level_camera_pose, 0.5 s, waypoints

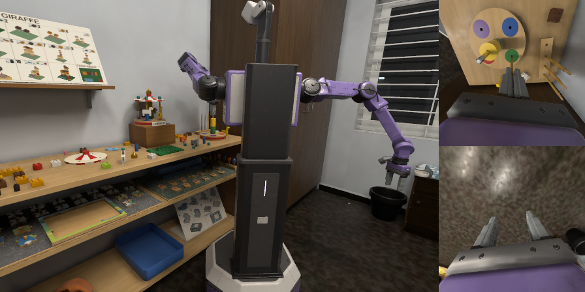R 925 468 1101, 0 100 0, -13 0 99, 60. L -42 173 1636, 0 100 0, -56 0 83, 7. Base. Camera 1120, 1 24 97, 100 -3 0
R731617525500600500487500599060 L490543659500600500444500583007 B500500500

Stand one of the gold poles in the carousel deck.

L489546659500600500444500583000
